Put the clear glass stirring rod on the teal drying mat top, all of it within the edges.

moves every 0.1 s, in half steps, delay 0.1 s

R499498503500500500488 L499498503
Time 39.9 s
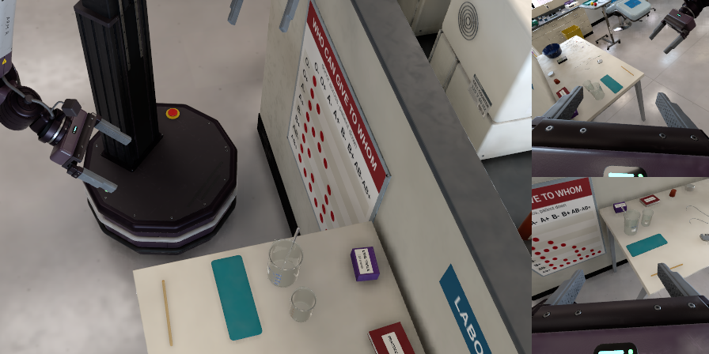C557 R449794444580559488490494401110e410683471 L512758508474543414414531542110e559743636

R505500502501502496500
R513504502501506491476
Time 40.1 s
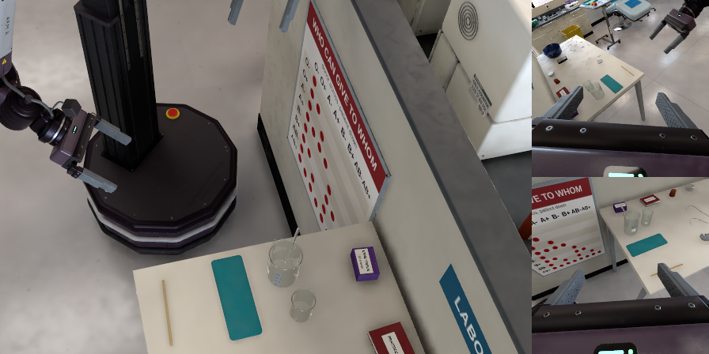C557 R449794444580559488490494401110e410683471 L512758508474543414414530542110e559743636

R529510498506512481500
R547516494513518470464
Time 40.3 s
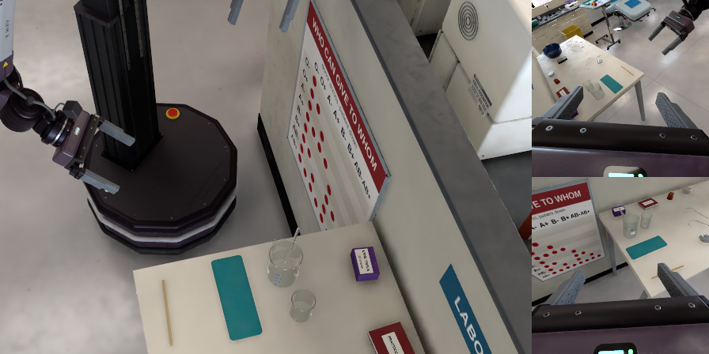C557 R452795443584553485485497401102e407687469 L512758508474543414414530542110e559743636

R562520491521522465500
R574520488532524465474
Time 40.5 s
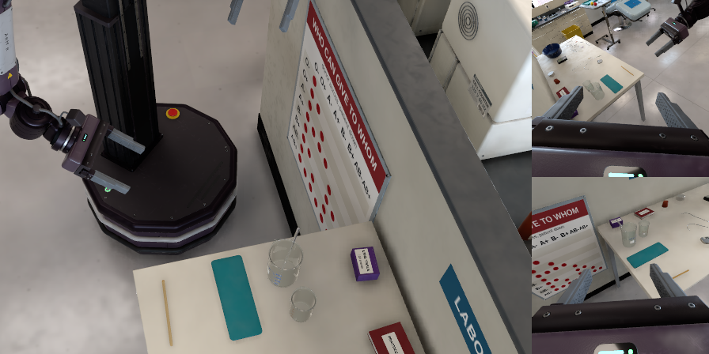C557 R459798442589542482477508403074e401695466 L511758508474544414414531542110e559743636

R581520488541524473500
R581516488546522481488
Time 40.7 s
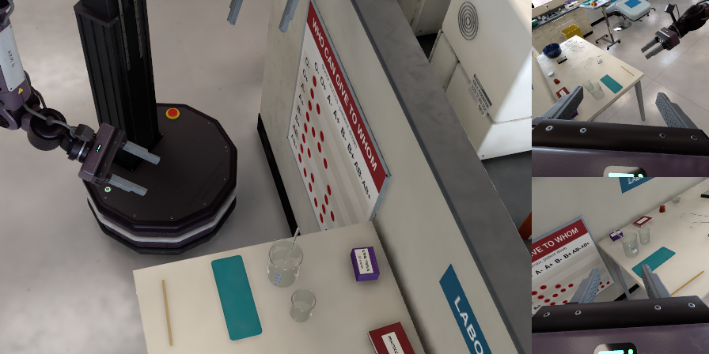C557 R468800440591535480470526408062e398702464 L511758508474544414414531542110e559743636

R576512488550522491500
R573510489552522498488
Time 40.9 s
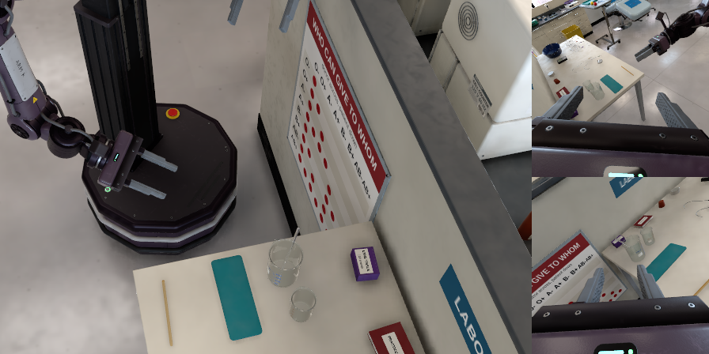C557 R475802439592534480466540415049e397704463 L512758508474544414414530542110e559743636

R566508489552520503500
R562506489551520505500
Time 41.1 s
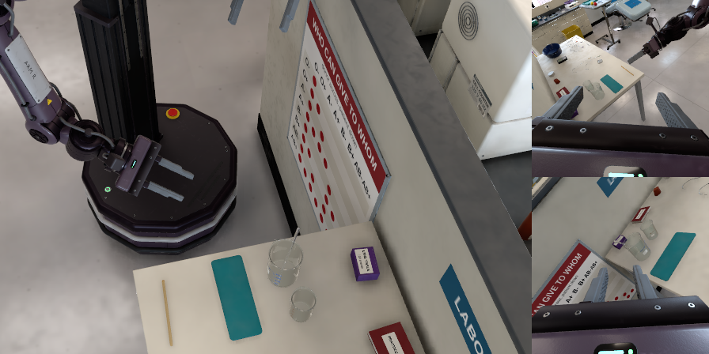C557 R483803437590538480460556427037e397706463 L512758508474543414414530542110e559743636

R559504487552522509500
R558504490551522512500
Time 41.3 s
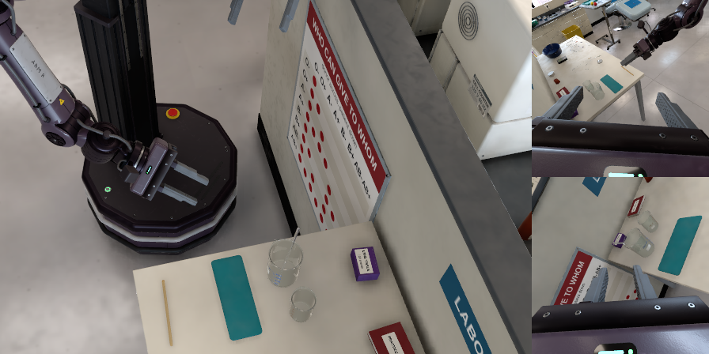C557 R490804436588544481453568443037e397706463 L512758508474544414414531542110e559743636

R556504491550522514500
R554504491550524516500
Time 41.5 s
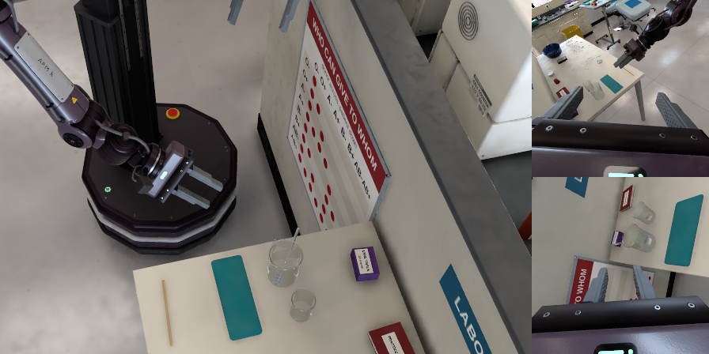C557 R497805434584552483446575461037e396707463 L512758508474544414414531542110e559743636

R552504492549526519500
R552504492547528519500
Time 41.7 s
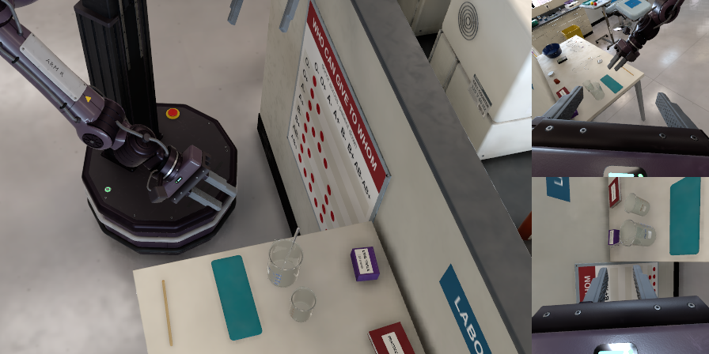C557 R503805433579560486439577481037e396710462 L512758508474544414414531542110e559743636

R552504490545528520500
R550506491543528519500
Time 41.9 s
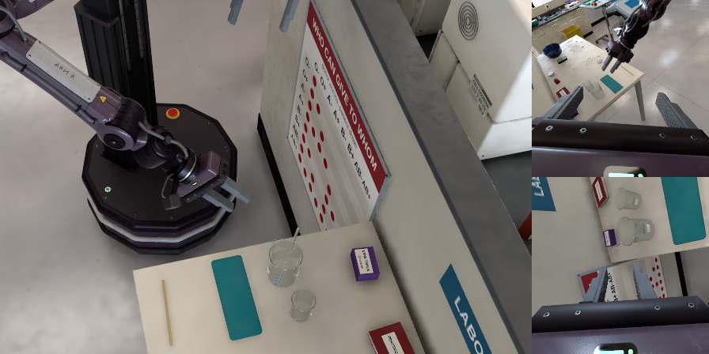C557 R509806431573567489433574502037e397716460 L512758508474544414414531542110e559743636

R547508490541532519500
R548510491542534521500
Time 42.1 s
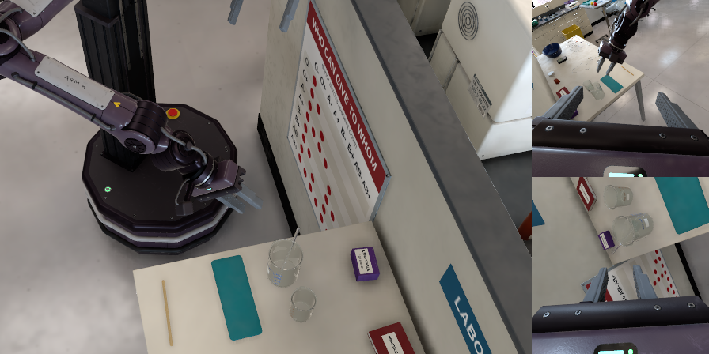C557 R515807430568573493429568521037e398728458 L512758508474544414414531542110e559743636

R550514497540534522500
R555520500537536521500
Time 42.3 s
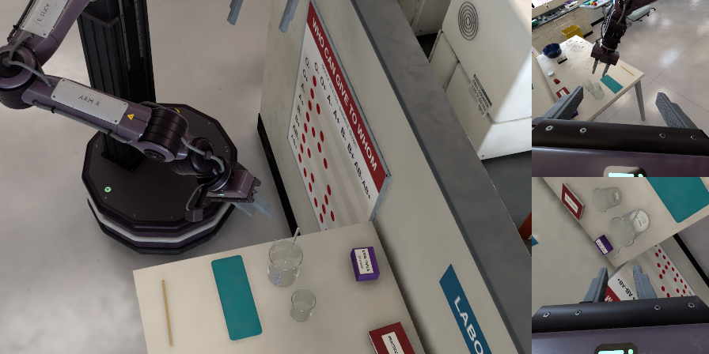C557 R521808428562579497429557541037e405746457 L511758508474544414414531542110e559743636

R554526502535536520500
R547532502531536516500
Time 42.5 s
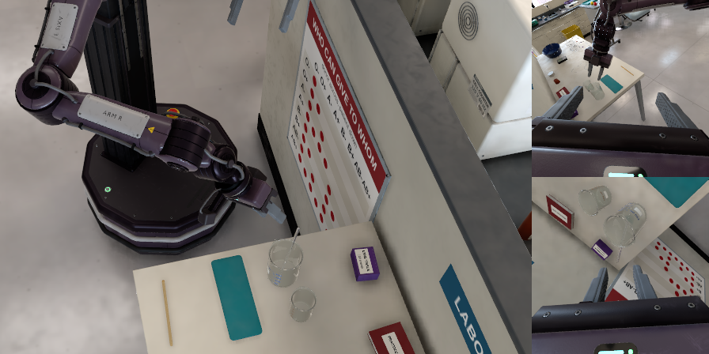C557 R528811428554584501433542562037e423758456 L512758508474544414414530542110e559743636

R533532503524530513500
R518524502514520510500
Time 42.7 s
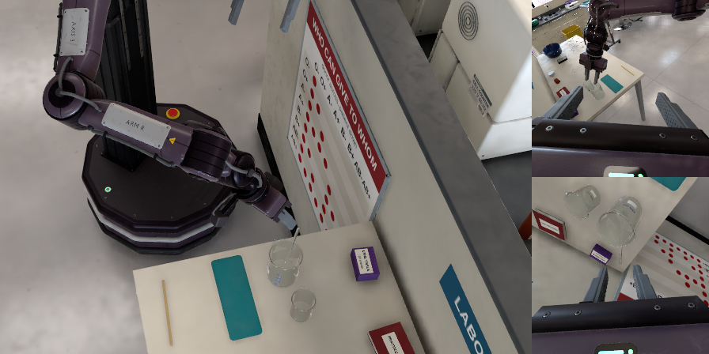C557 R533815428549587504440531573037e431761457 L512758508474544414414530542110e559743636

R507512502506512504500
hold
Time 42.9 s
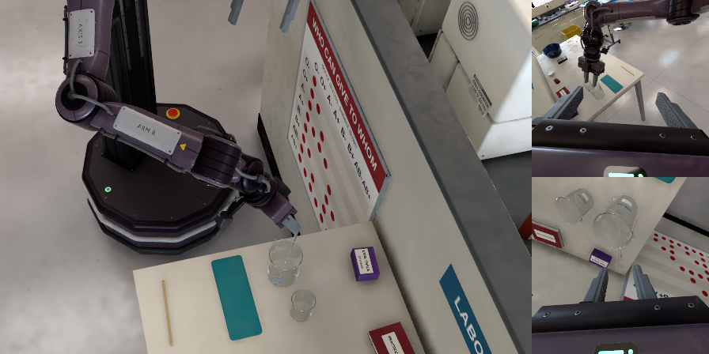C557 R534817428548588504442528577037e433761457 L512758508474544414414530542110e559743636

R497500503500502500500
R499498503500500500500
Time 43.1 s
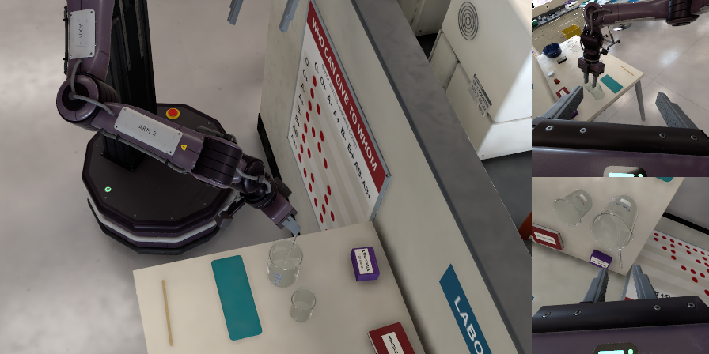C557 R534817428548588504443528577037e434762457 L511758508474544414414531542110e559743636

hold
hold
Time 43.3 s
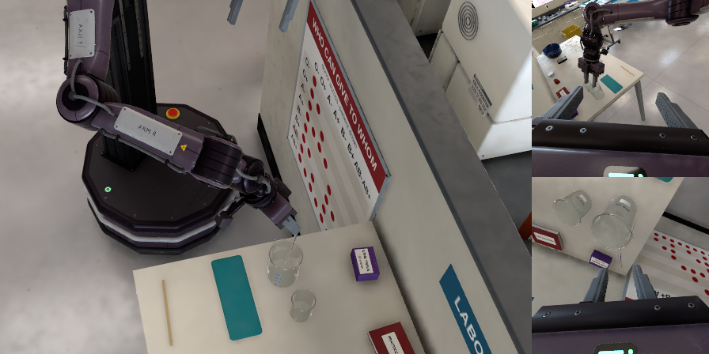C557 R534817428548588504443528577037e434762457 L512758508474544414414531542110e559743636

hold
hold
R496496506
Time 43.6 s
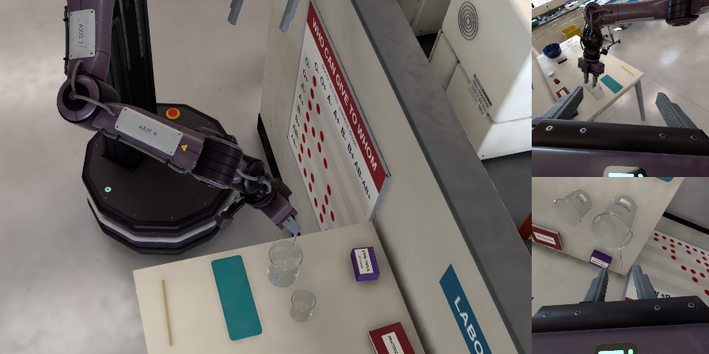C557 R534817428548588504443528577037e434762457 L512758508474544414414530542110e559743636

hold
R497496503
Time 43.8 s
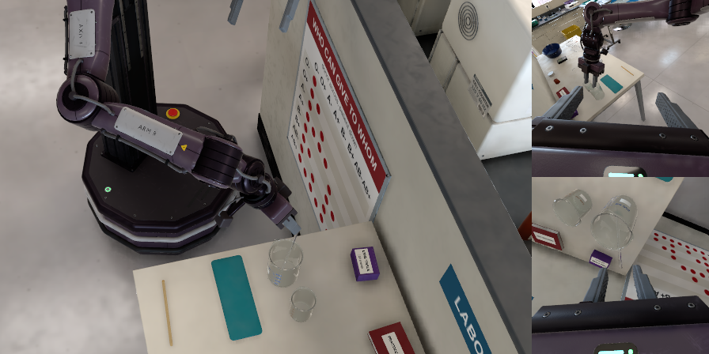C557 R534817428548588504443528577037e434762457 L512758508474544414414530542110e559743636

hold
hold
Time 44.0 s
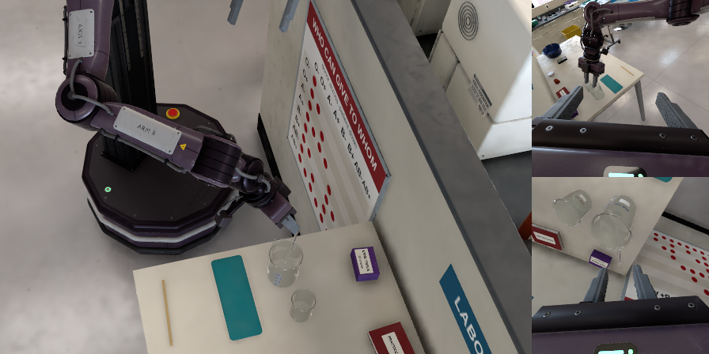C557 R534817428548588504443528577037e434761457 L512758508474544414414531542110e559743636

R503506503
R510516503500502500500
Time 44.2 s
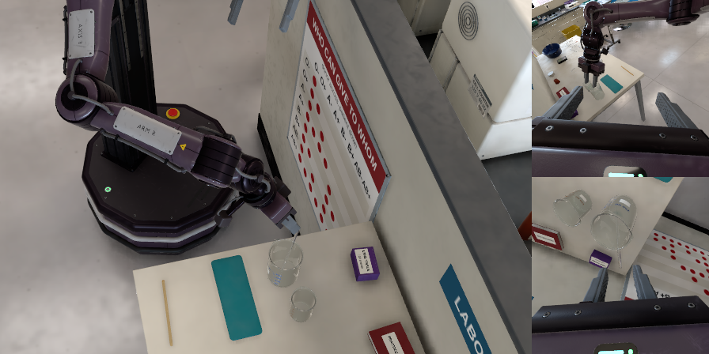C557 R534817428548588504443528577037e434761457 L512758508474544414414531542110e559743636

R516526503
R518532502498502501500
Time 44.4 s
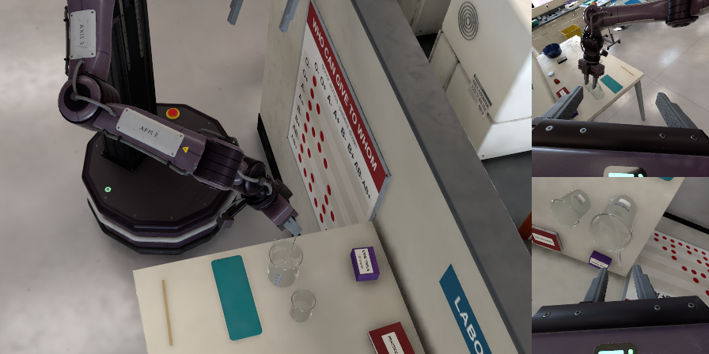C557 R535820428548588504444528578037e435762457 L512758508474544414414531542110e559743636

R518532502
R516528503
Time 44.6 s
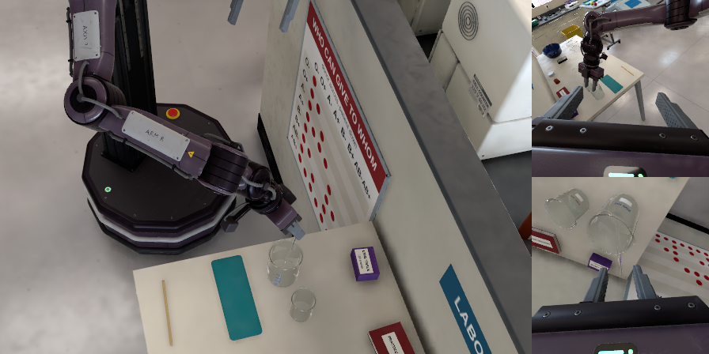C557 R538825428547588503444528578037e438764458 L512758508474544414414530542110e559743636

R512520504
R506510504
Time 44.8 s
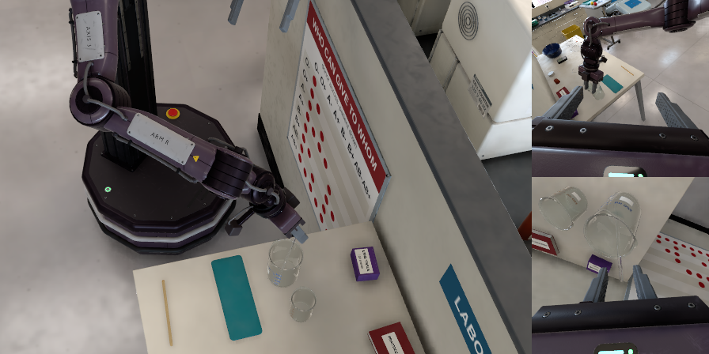C557 R539827428547588503444528578037e440765459 L512758508474544414414530542110e559743636

R501502504
hold
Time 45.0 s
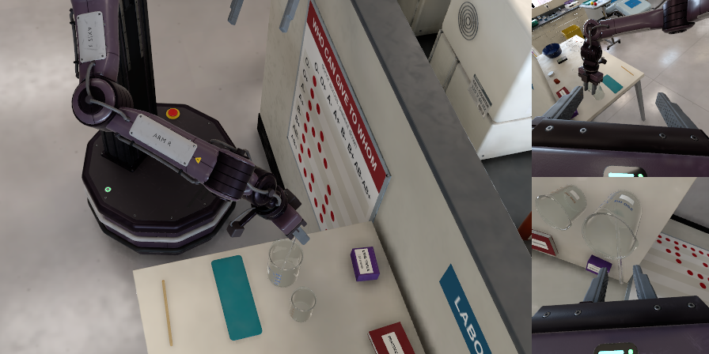C557 R540828428548588503444528578037e440765459 L512758508474544414414531542110e559743636

R499498503
R499498503500500500463
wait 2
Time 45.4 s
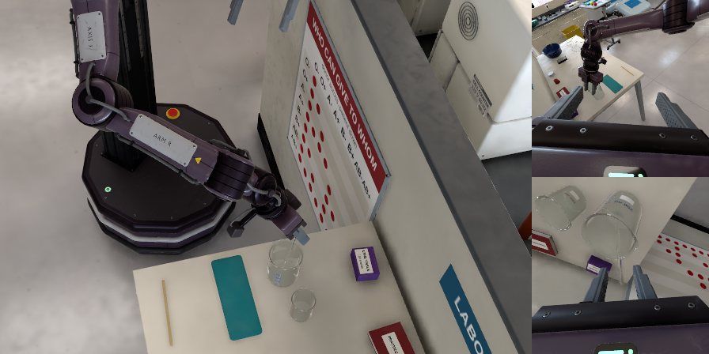C557 R540828428547588503444528578037e440765459 L512758508474544414414531542110e559743636

hold
hold
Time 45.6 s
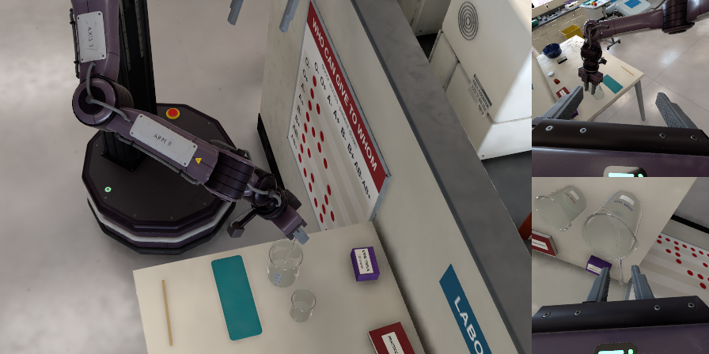C557 R540828428547588503444528578025e440765459 L512758508474544414414531542110e559743636

hold
hold
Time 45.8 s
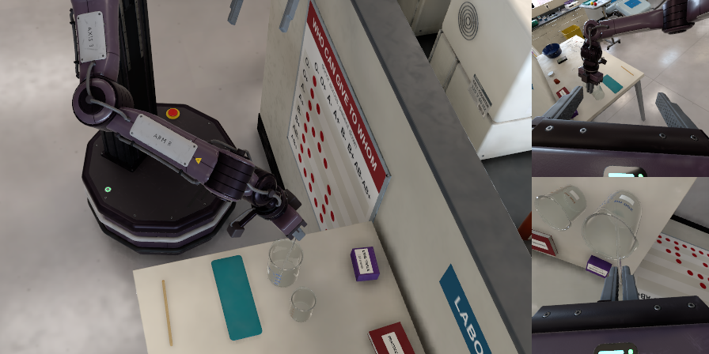C557 R540828428547588503444528578005e440765459 L512758508474544414414531542110e559743636

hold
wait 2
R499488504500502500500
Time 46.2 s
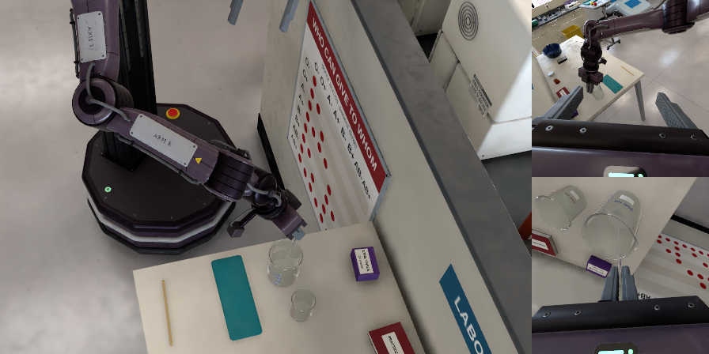C557 R540828428547588503444528578005e440765459 L512758508474544414414530542110e559743636

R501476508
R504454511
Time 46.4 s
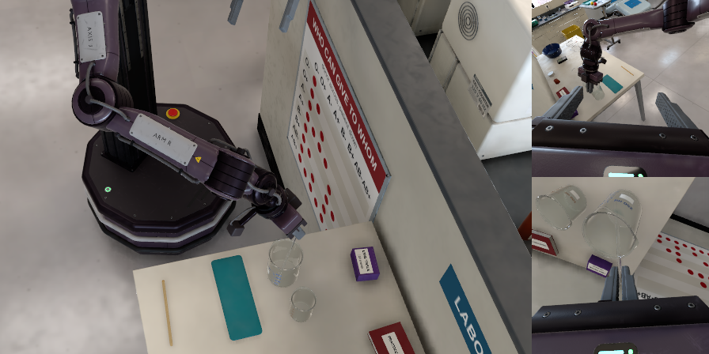C557 R540827428548588503445528579005e440765459 L512758508474544414414530542110e559743636

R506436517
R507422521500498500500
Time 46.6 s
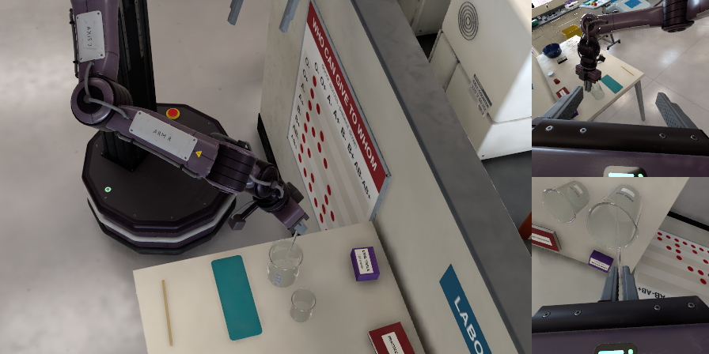C557 R540821429548588502445528578006e440764459 L512758508474544414414530542110e559743636

R508416523498496501500e519466487
R502424518492488507500e524450483
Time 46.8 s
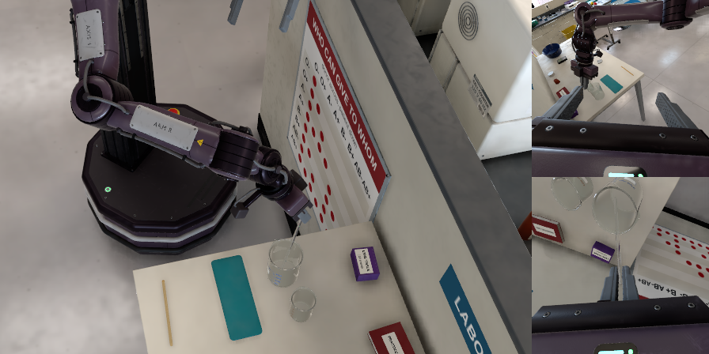C557 R542810432547588502443528578005e441760457 L512758508474543414414531542110e559743636

R493440511486480514500e526442482
R479462501480470520500e527444486
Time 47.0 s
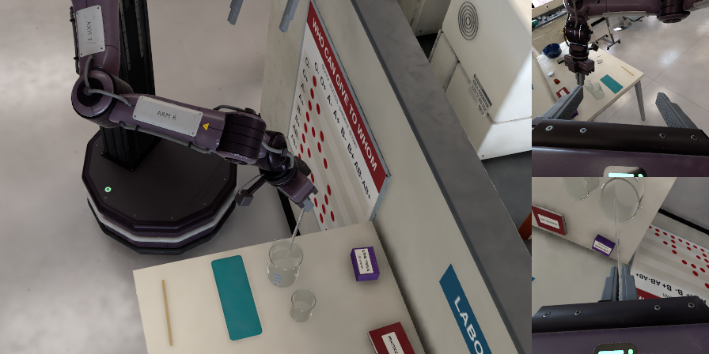C557 R541803433543590501437529572005e443753455 L512758508474544414414531542110e559743636

R465484491475464524500e519448489
R457508486472462523500e503458490
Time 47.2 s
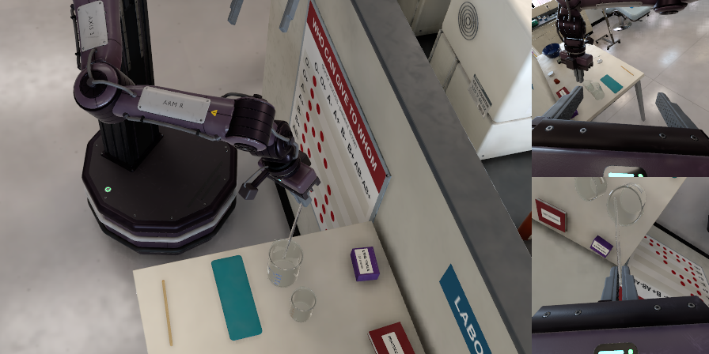C557 R538802432535594498425529559005e444748453 L512758508474543414414530542110e559743636

R452526483470462523500e495470493
R451544481468464522500e492478494
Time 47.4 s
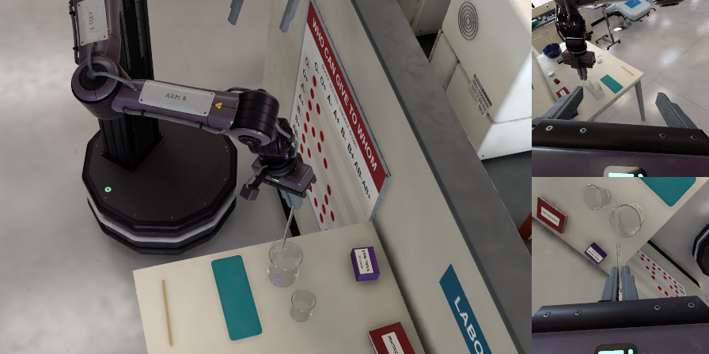C557 R534804430529595493417529548005e444745453 L512758508474543414414530542110e559743636

R453556481468466522500e490482495
R451564481467466520500e482490496 L499500504
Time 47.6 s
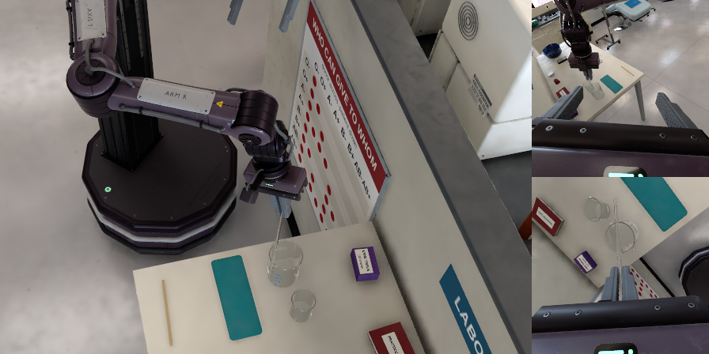C557 R527811427521596483408525529005e441742452 L511758508474544414414531542110e559743636

R451566481464466519500e480504498
R451568481464468517500
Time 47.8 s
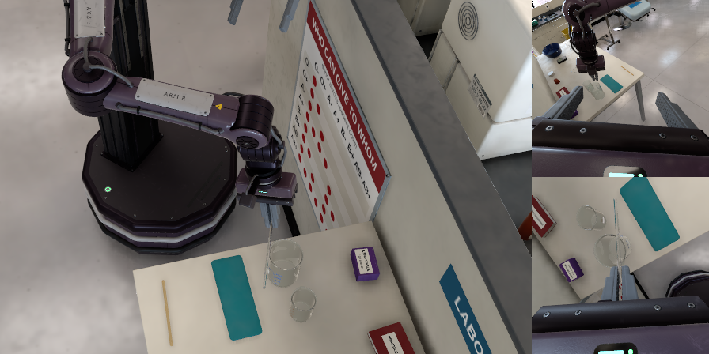C557 R522819425516595472403521513005e438742451 L512758508474543414414530542110e559743636

R452568483466470516500
R452566483465472515500
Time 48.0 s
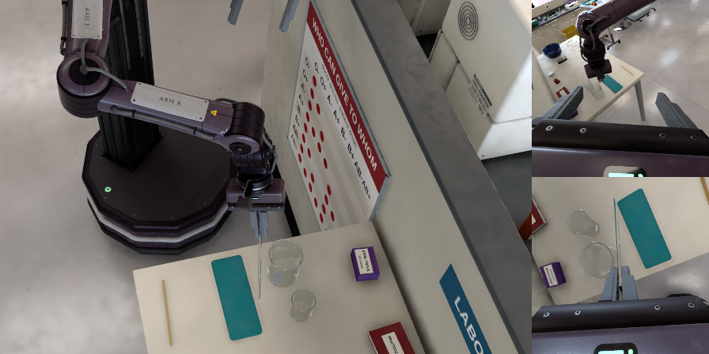C557 R517827422514591462401515499005e435744451 L512758508474544414414531542110e559743636

R453562483469472513500
R456558484477474512500
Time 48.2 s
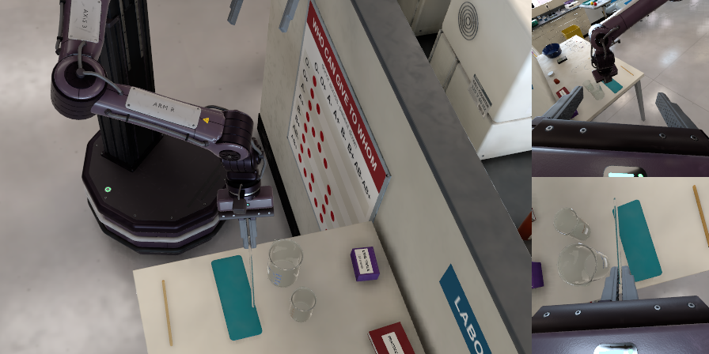C557 R512834420514587452401509487005e431745452 L512758508474544414414530542110e559743636

R460548484482476510500
R471534489490482508500
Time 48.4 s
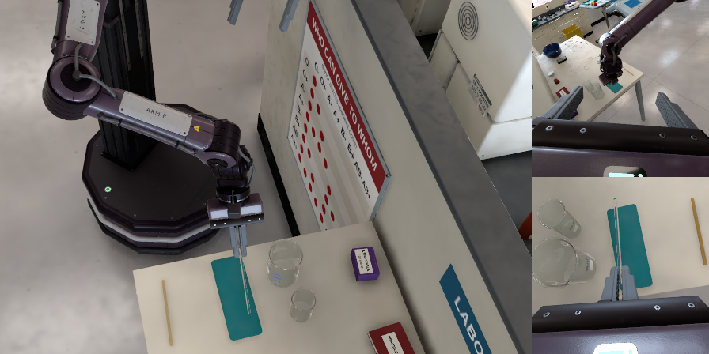C557 R508839419514585449402504480005e430746452 L512758508474544414414531542110e559743636

R482520496498490505500
R491506499499496503500
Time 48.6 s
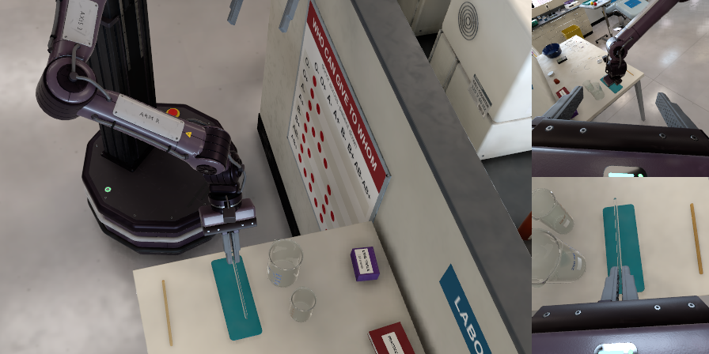C557 R506842417515584447404501474005e427746452 L511758508474544414414531542110e559743636

R496500501
hold
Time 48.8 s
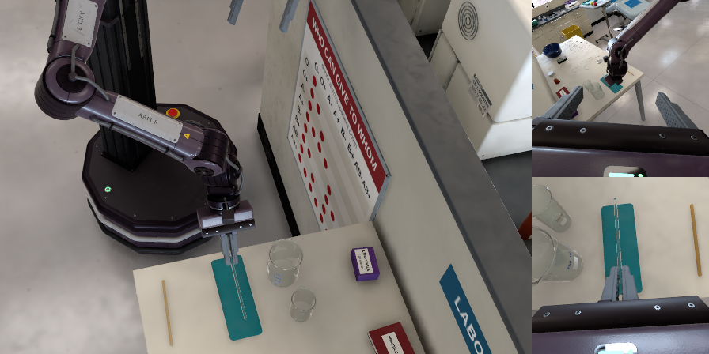C557 R505843417515584447404500473005e427746452 L512758508474544414414530542110e559743636

hold
R499508503
R499520503
